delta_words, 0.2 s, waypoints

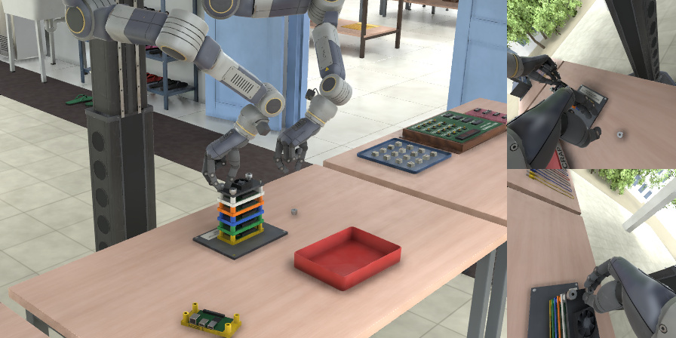R -68 726 1734, 0 100 0, -99 0 -16, 8, tips 15 35 124, 23 56 125, 7 60 126, -10 43 56, -22 42 51. L 110 741 1895, 0 100 0, 94 0 33, 22, tips 15 -28 124, 24 -65 125, 6 -65 125, -10 -40 66, -22 -39 60. Base. Camera 1686, 0 37 93, 100 -1 0

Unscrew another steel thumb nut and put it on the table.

R away 3 ccw 27 close 8t498517494i499495498m499491496r500500500l501499501 L right 0 close 1t500500500i500500500m500500500r500500500l500500499 B500500500
